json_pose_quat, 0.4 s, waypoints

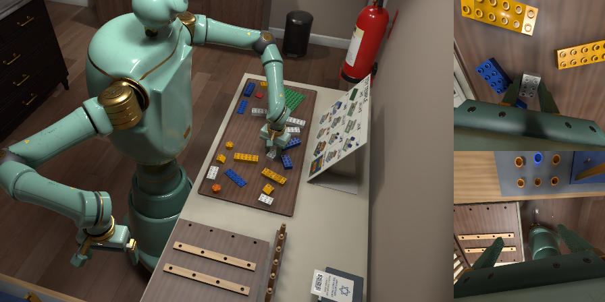R 158 -562 225, 0 0 -100, -99 -17 0, 110. L 466 120 27, 1 1 -100, -95 31 -1, 37. Base. Camera 546 -927 1091, -18 68 -72, 96 28 2
{"right": {"position": [0.158, -0.562, 0.225], "rotation": [0.001, -0.765, 0.643, -0.002], "gripper": 0.110}, "left": {"position": [0.466, 0.120, 0.027], "rotation": [0.008, -0.586, 0.810, 0.002], "gripper": 0.037}, "base": [0.000, 0.000, 0.000]}

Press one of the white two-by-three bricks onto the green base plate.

{"left": {"gripper": 0.000}}
